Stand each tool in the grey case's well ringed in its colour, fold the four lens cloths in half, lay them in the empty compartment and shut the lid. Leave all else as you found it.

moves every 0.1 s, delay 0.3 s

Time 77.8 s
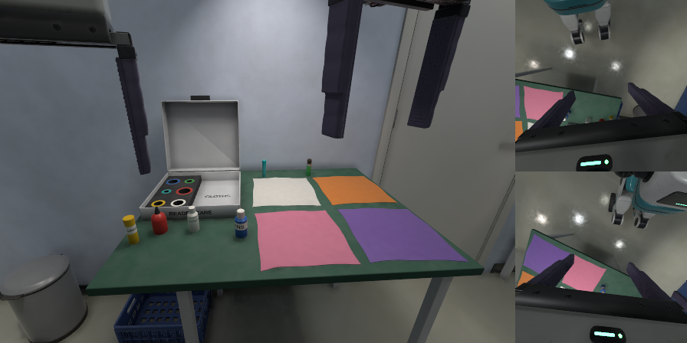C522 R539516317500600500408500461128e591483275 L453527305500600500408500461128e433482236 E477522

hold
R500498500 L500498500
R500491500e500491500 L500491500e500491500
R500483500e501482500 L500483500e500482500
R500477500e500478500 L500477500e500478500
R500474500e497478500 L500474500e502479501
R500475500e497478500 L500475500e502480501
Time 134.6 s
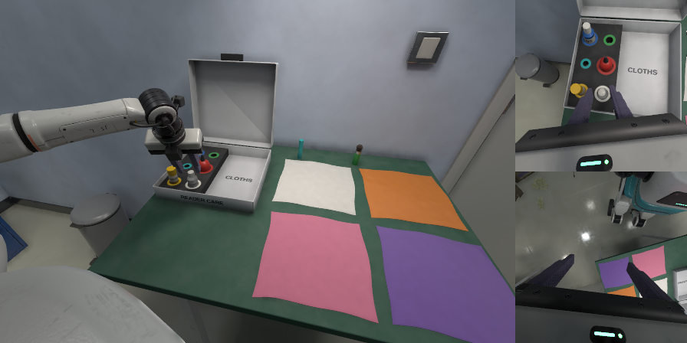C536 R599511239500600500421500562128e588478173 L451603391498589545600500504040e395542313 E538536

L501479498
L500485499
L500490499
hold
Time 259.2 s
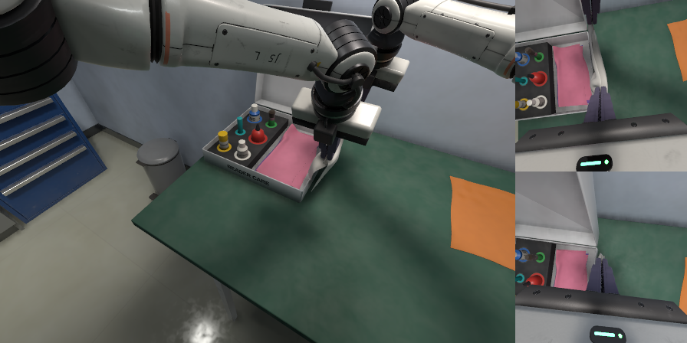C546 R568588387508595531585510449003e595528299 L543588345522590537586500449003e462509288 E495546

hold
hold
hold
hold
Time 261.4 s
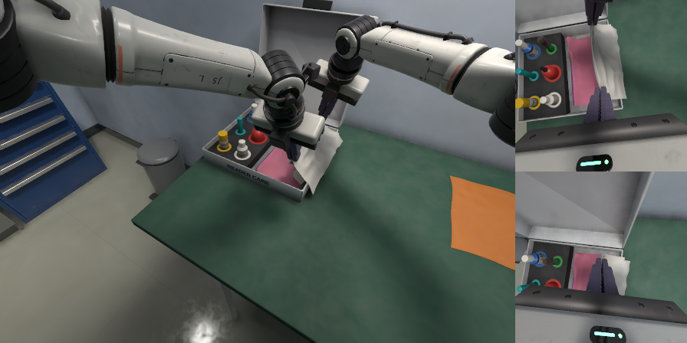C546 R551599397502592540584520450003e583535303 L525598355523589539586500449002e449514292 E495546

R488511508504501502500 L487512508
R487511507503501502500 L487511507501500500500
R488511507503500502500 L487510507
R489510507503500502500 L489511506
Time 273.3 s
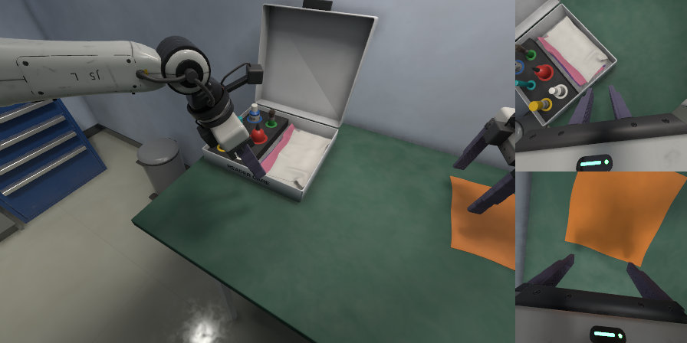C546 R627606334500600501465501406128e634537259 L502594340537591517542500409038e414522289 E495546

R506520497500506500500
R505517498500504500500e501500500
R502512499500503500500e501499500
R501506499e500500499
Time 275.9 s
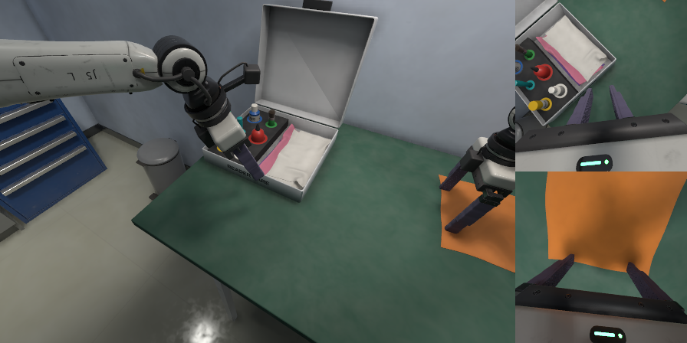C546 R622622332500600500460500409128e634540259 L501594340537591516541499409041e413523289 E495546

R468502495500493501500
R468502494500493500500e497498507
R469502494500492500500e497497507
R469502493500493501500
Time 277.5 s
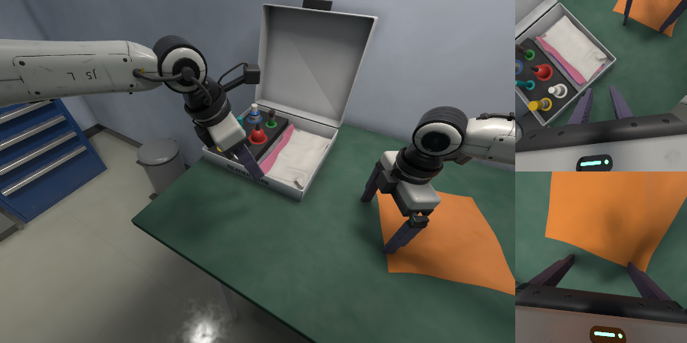C546 R572622320500600500503500400128e627539272 L501594340537591516541499409041e413523289 E495546

R473502482500493501500
R474502482500493502500
R475502481500494501500
R475502480500494501500
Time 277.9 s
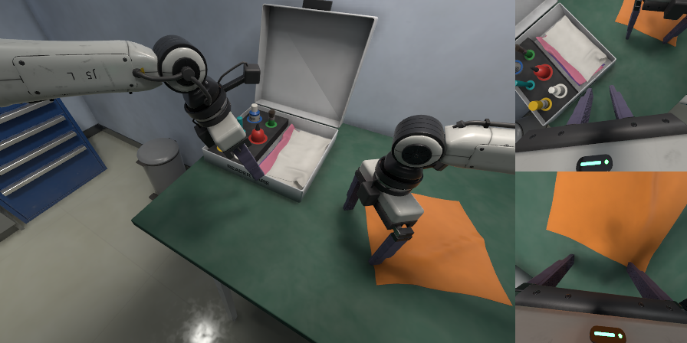C546 R561622314501600500514500401128e624540277 L501594340537591516541500409041e413523289 E495546

R475501480500493501500e489500512
R476501480501493501500e488499512
R479501481501494501500e488500511
R483502483500495501500
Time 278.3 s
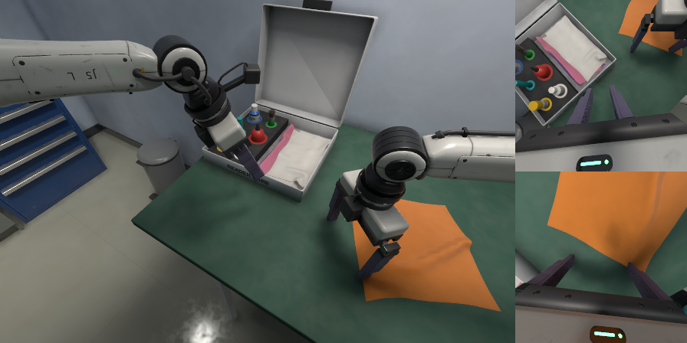C546 R551622306501600499524499403128e620541282 L501594340537591516541499409041e413523289 E495546

R487502487
R491502491500499501500
hold
hold
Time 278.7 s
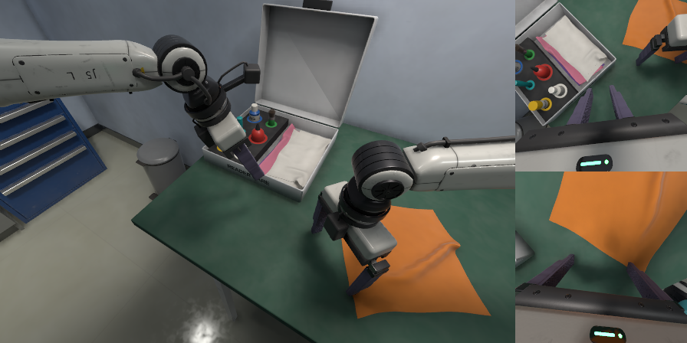C546 R542622299501600500534500406128e614540287 L501594340537591516541499409041e413523289 E495546

hold
R499499499
R499497499
R499491499
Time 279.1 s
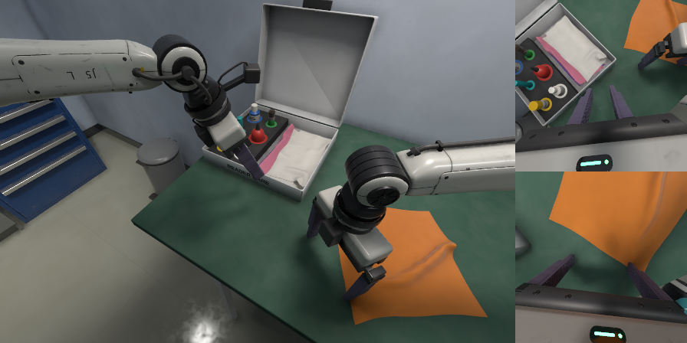C546 R540622297501600500535499406128e613540288 L501594340537591516541499409041e413523289 E495546

R500487500
R504485500 L502500498500501500500
R509486499500501500489 L505501496500502500500e504496501
R517490497500503499500 L511503491500503501500
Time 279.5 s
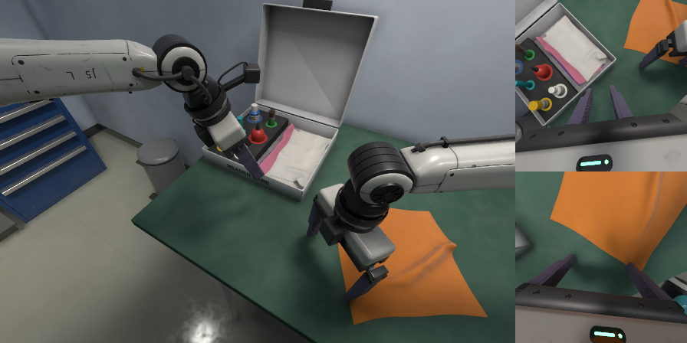C546 R540619297500600500535500406128e613540288 L501594340537591516541499409041e413523289 E495546

R524494495500505497478 L516504488500505501500
R530497495500506497500 L519505484500506501500
R534499495501506497490 L521506482500506500500
R535501495501507496500 L523506482500507500500
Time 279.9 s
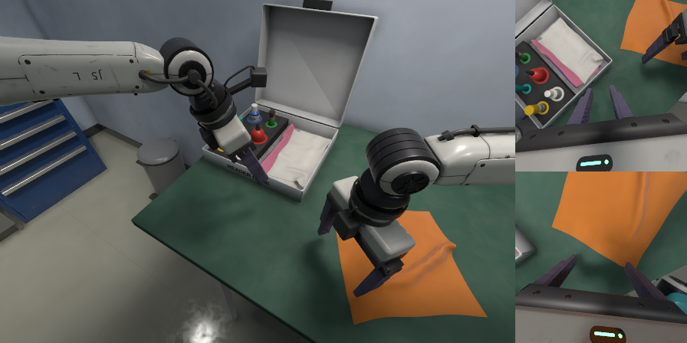C546 R545614296501600500532500405107e617537284 L505595337537592515538500407041e415522289 E495546

R535501494500507496489 L523505482500507500500
R536501494500507496500 L523506482500507500500
R536500494500507496489 L523506481500507501500
R536500494500507496500 L522506481500507501500
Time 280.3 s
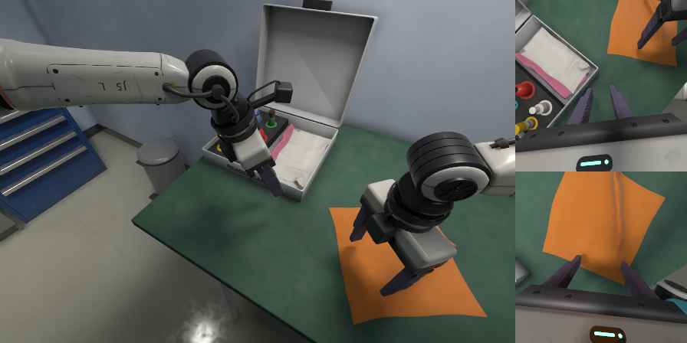C546 R560614294506600501522500402086e626537274 L514597329538592511528500404041e420522291 E495546

R535500494501506496489 L522505482500507500500
R535500494501506496500 L522505482500507500500
R535500494500507496490 L522506482500507501500
R536501494500507496500 L522506482499507501500
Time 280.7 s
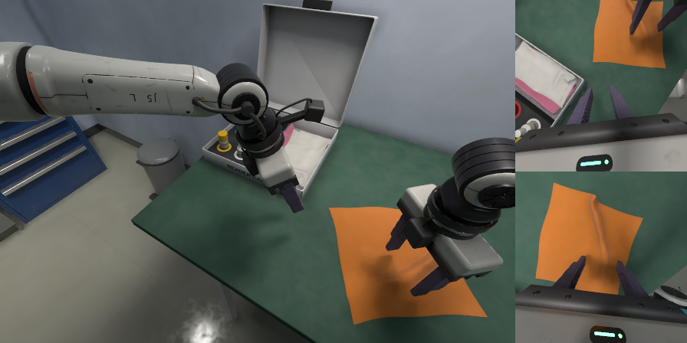C546 R576614291511599500512499401064e634538259 L524600321538592507518500402041e427523293 E495546

R535501494500507496489 L522506482499507500500
R531500495501506497500 L520505484500506500500
R527500495501505497500 L517504487500505500500
R519500496500504497500 L512503490500504500500
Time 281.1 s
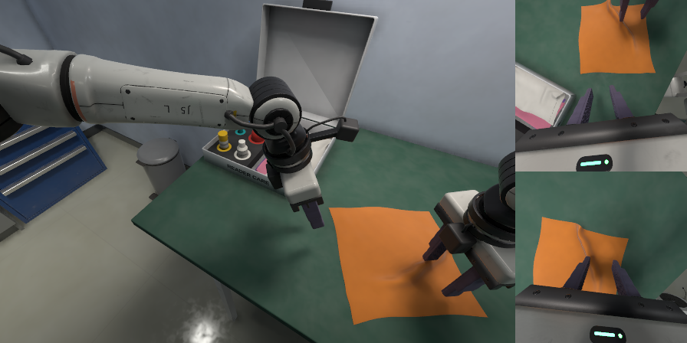C546 R591614288517599499501499400044e639539245 L533602313537593502507500400041e435525295 E495546

R512500499 L507502494
R505500500500501499500
L501500499
R500500500
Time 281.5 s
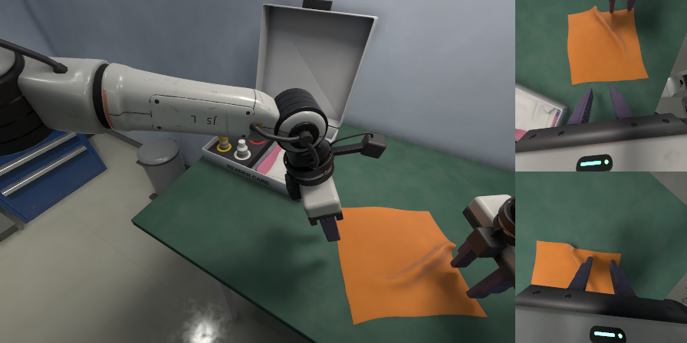C546 R601614286520598499495500400042e640539234 L540604308537593500500500400041e442526295 E495546

L500500500
hold
R500501500
R500503500
R500506500
R500509500
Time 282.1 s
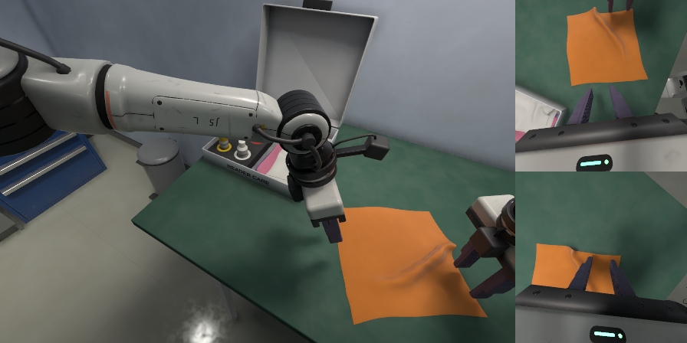C546 R602614286521598499494500400042e640539233 L541604307537593500500500400041e443526295 E495546

R500511500
R499511500
R499509500
R500507500500500499500
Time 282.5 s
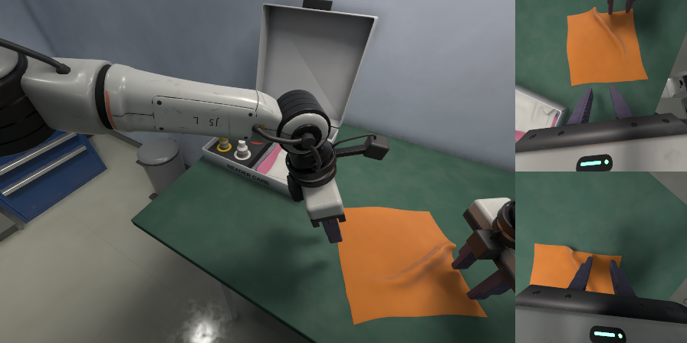C546 R602617286521598499494500400042e640539234 L541604307537593500500500400041e443526295 E495546

R500504500
R500503500
hold
hold
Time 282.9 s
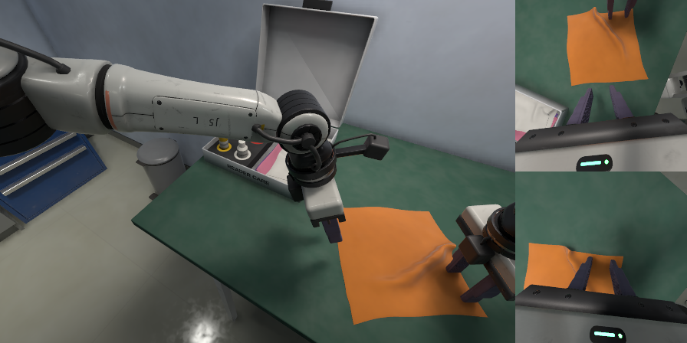C546 R602621286521598499494500400042e640540235 L540604307537593500500500400041e443526295 E495546

hold
R500501499500500499500
R501501498
R501501496500501499500
R501501493
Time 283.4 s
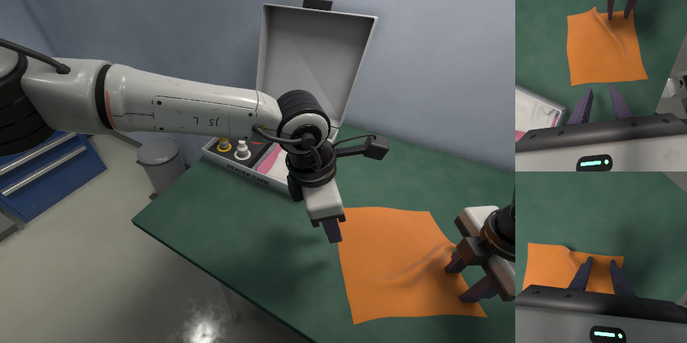C546 R602621286522598499494500400042e640540236 L541604307537593500500500400041e443526295 E495546

R501501491499501498500
R501501491499502498500
R501501491499502498500
R501501491499502498500
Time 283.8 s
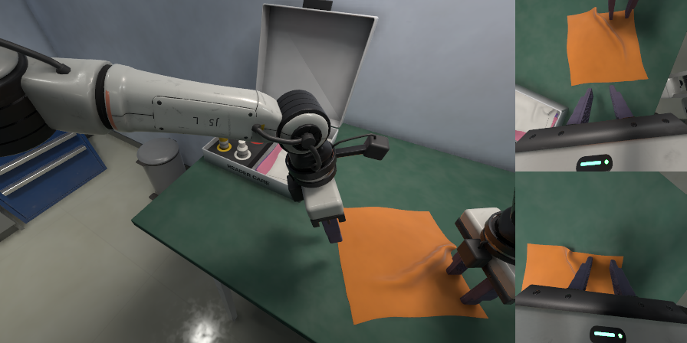C546 R602621285523597499493501400042e640540235 L541604307537593500500500400041e443526295 E495546

R501501491
R501501492500501499500
R500501494500501499500
R500502495499501499500
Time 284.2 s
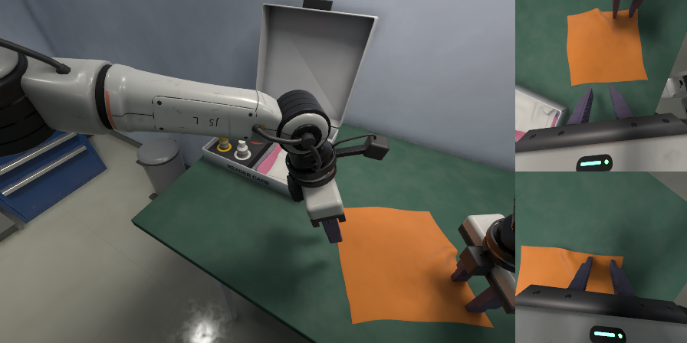C546 R603621282526597498490500400042e640540235 L541604307537593500500500400041e443526295 E495546

hold
hold
R501500498
R501498498
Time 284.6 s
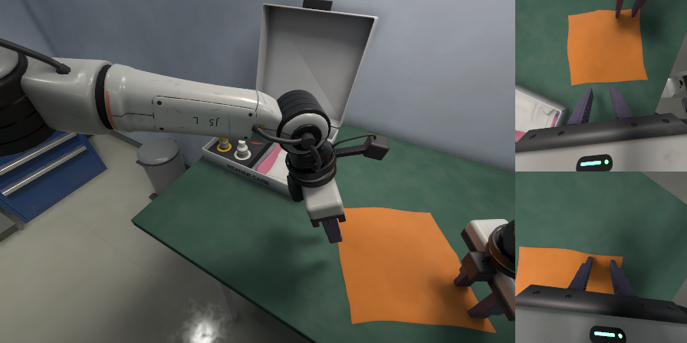C546 R603621280527596498489501401042e640540234 L541604307537593500500500400041e443526295 E495546

R500495499
R500492500
R500490503 L502502499500501500500
R501491507 L505504498
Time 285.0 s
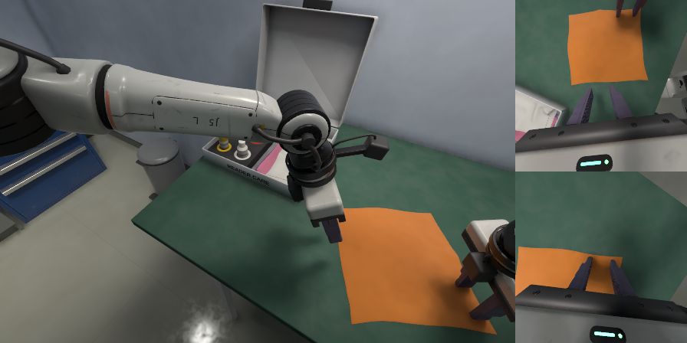C546 R603621279527596497489500401042e640540234 L540604307537593500500500400041e443526295 E495546

R501493514500499501500 L511508496500501500500
R502496520500498501500 L515512494500502499500
R502498525500498501500 L519515492500503499500
R502499527500498501500 L521517492500503499500
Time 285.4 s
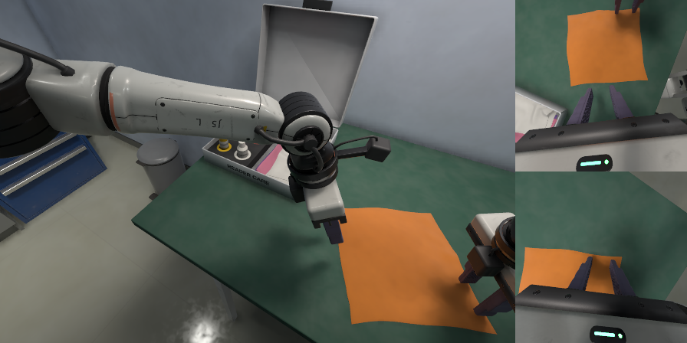C546 R603617280527596497489500401042e640539234 L542605307537593500499500400041e444527295 E495546

R502500526501498502500 L520517492500502499500
R502502522 L517515493500502499500
R501504515 L512513495
R501506510500499500500 L507512497
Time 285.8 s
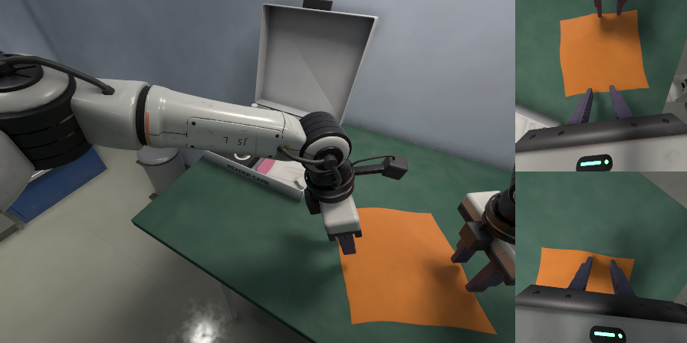C546 R604616290526597497492500400042e640539240 L549611304538592498496499400041e451531295 E495546

R501508504 L503510499
R500508501 L501508500
R500507500 L500507500
R500506500 L499506500500501500500
